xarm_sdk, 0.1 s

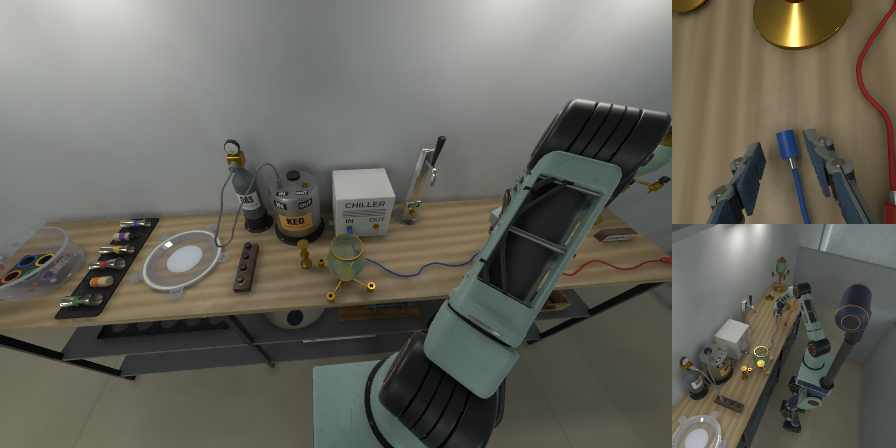R 457 -500 49, 21 -41 -89, -96 -27 -10, 45. Base. Head -5 47. Camera -1 128 685, 68 -6 -73, -9 -100 0
arm.set_servo_cartesian([456.5, -499.6, 48.7, -173.6, -26.7, -77.0])
arm.set_gripper_position(276)
base.move(0.0, 0.0, 0.0)
head.move(-4.9, 47.0)

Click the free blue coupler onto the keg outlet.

arm.set_servo_cartesian([457.1, -499.8, 32.4, -173.6, -26.6, -76.5])
base.move(0.2, 0.1, 0.0)
